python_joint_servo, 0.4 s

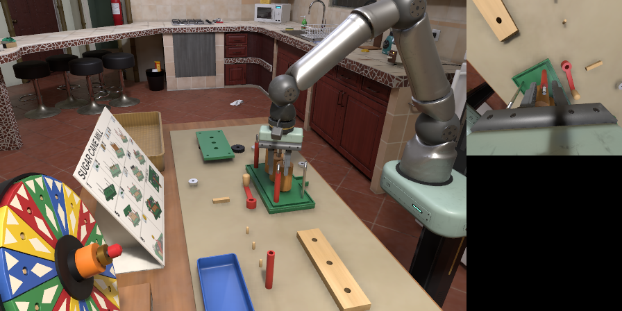R joints 3 25 7 102 -4 54 -62, 545 25 137, 0 0 -100, 92 -38 0, 30. Torso joints 506. Base. Camera 848 803 592, -20 -87 -45, -98 22 1
arm.servo_j([0.053, 0.440, 0.128, 1.774, -0.064, 0.936, -1.077])
arm.gripper.move(0.030)
torso.move(0.506)
base.move(0.000, 0.000, 0.000)

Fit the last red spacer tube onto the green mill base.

arm.servo_j([-0.034, 0.460, 0.149, 1.629, -0.071, 1.060, -0.973])
arm.gripper.move(0.033)
